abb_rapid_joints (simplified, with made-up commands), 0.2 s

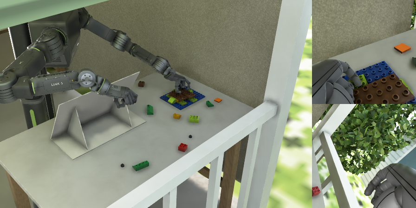R joints 104 114 -103 129 65 -39 25, 418 -441 274, 34 0 -94, 94 0 34, 15, tips 14 20 91, 14 59 91, 5 37 62, -8 34 55, -17 33 50. L joints 51 14 -67 64 14 -60 111, 668 64 34, 29 -40 -87, -73 -68 7, 30, tips 13 -11 91, 14 -70 92, 5 -38 53, -8 -36 47, -18 -35 43. Torso joints 764. Base. Camera 546 -1660 1077, -1 84 -55, 100 2 0
T_ROB_R: MoveAbsJ [103.6,113.8,-102.9,128.9,64.5,-39.1,25.1], v10, fine, tool0;
T_ROB_R: g_MoveTo 15.0;
T_ROB_R: Set_thumb [13.8,20.0,90.8];
T_ROB_R: Set_index [14.1,58.8,91.3];
T_ROB_R: Set_middle [5.2,36.6,62.4];
T_ROB_R: Set_ring [-8.1,34.2,55.4];
T_ROB_R: Set_little [-17.5,33.0,49.7];
T_ROB_L: MoveAbsJ [51.3,14.3,-66.8,63.8,13.5,-59.5,110.5], v10, fine, tool0;
T_ROB_L: g_MoveTo 29.8;
T_ROB_L: Set_thumb [13.4,-11.5,90.9];
T_ROB_L: Set_index [13.9,-70.1,91.9];
T_ROB_L: Set_middle [5.5,-37.6,53.1];
T_ROB_L: Set_ring [-8.2,-35.5,47.2];
T_ROB_L: Set_little [-18.5,-34.8,42.9];
Set_torso [763.7];
Set_base [0.0,0.0,0.0];

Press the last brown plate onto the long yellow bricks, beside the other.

T_ROB_R: MoveAbsJ [103.6,113.8,-102.9,128.8,64.5,-39.0,25.1], v10, fine, tool0;
T_ROB_R: g_MoveTo 15.2;
T_ROB_R: Set_thumb [13.7,20.1,90.5];
T_ROB_R: Set_middle [5.2,36.7,61.6];
T_ROB_R: Set_ring [-8.1,34.3,54.8];
T_ROB_R: Set_little [-17.2,32.9,49.6];
T_ROB_L: MoveAbsJ [52.4,14.0,-67.1,64.5,13.8,-62.6,109.3], v40, fine, tool0;
T_ROB_L: g_MoveTo 34.4;
T_ROB_L: Set_thumb [12.7,-7.4,93.7];
T_ROB_L: Set_index [12.9,-71.8,94.1];
T_ROB_L: Set_middle [5.5,-37.6,58.1];
T_ROB_L: Set_ring [-8.2,-34.5,50.2];
T_ROB_L: Set_little [-17.5,-32.8,47.9];
